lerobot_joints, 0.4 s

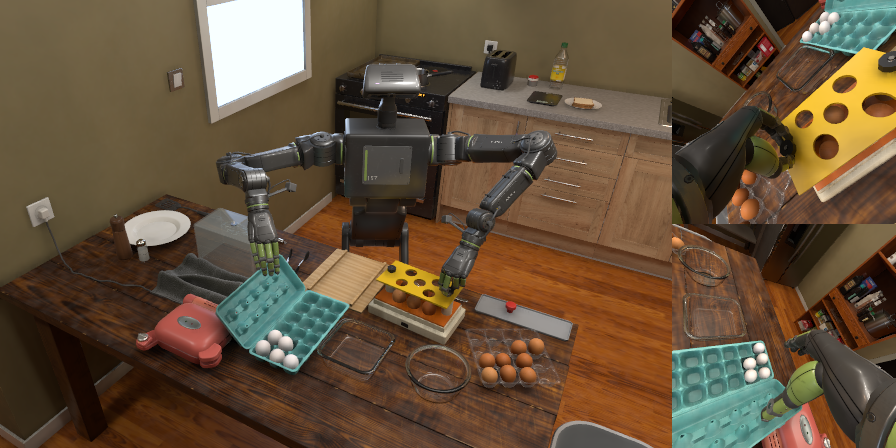R joints 78 69 -61 98 -98 71 -169, 524 -351 1055, 0 1 -100, 95 30 0, 96, tips 15 -12 123, 21 106 124, 4 106 125, -13 107 122, -28 104 102. L joints 118 46 -140 111 79 -22 28, 484 171 924, 1 1 -100, -74 67 0, 19, tips 13 -30 124, 24 -63 126, 6 -64 125, -10 -43 56, -22 -42 51. Torso joints 422. Base. Camera 1745 -165 1910, -86 0 -52, -1 100 1
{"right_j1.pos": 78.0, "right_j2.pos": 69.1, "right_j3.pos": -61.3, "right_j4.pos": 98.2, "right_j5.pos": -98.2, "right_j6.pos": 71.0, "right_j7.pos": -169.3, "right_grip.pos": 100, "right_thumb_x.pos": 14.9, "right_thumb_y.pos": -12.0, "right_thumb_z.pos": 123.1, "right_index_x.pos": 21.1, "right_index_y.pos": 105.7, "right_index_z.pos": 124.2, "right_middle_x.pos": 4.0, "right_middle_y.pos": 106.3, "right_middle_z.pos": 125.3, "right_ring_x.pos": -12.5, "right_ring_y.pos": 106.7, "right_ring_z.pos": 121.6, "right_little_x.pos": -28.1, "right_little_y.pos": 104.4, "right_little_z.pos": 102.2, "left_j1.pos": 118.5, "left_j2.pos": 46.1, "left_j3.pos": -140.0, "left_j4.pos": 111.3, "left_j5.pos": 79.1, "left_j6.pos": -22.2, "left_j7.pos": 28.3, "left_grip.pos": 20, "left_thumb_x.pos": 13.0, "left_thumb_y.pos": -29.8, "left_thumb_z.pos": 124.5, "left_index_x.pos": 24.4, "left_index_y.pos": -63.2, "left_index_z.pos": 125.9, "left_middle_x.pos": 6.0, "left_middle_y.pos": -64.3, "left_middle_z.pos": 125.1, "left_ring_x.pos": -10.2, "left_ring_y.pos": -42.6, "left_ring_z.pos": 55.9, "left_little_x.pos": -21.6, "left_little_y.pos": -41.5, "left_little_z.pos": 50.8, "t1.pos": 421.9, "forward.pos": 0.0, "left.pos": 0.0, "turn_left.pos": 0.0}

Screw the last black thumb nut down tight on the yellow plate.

{"right_j1.pos": 78.0, "right_j2.pos": 69.2, "right_j3.pos": -61.3, "right_j4.pos": 98.2, "right_j5.pos": -98.1, "right_j6.pos": 71.0, "right_j7.pos": -169.4, "right_grip.pos": 100, "right_thumb_x.pos": 14.9, "right_thumb_y.pos": -12.0, "right_thumb_z.pos": 123.1, "right_index_x.pos": 21.1, "right_index_y.pos": 105.6, "right_index_z.pos": 124.3, "right_middle_x.pos": 3.9, "right_middle_y.pos": 106.3, "right_middle_z.pos": 125.3, "right_ring_x.pos": -12.6, "right_ring_y.pos": 106.7, "right_ring_z.pos": 121.6, "right_little_x.pos": -28.2, "right_little_y.pos": 104.3, "right_little_z.pos": 102.2, "left_j1.pos": 103.5, "left_j2.pos": 51.9, "left_j3.pos": -120.0, "left_j4.pos": 102.3, "left_j5.pos": 111.1, "left_j6.pos": -34.7, "left_j7.pos": -27.2, "left_grip.pos": 4, "left_thumb_x.pos": 17.9, "left_thumb_y.pos": -47.6, "left_thumb_z.pos": 119.5, "left_index_x.pos": 22.3, "left_index_y.pos": -51.8, "left_index_z.pos": 122.2, "left_middle_x.pos": 5.5, "left_middle_y.pos": -54.4, "left_middle_z.pos": 121.3, "left_ring_x.pos": -10.1, "left_ring_y.pos": -43.7, "left_ring_z.pos": 55.4, "left_little_x.pos": -21.4, "left_little_y.pos": -41.9, "left_little_z.pos": 51.0, "t1.pos": 421.6, "forward.pos": -0.2, "left.pos": 0.0, "turn_left.pos": 0.0}
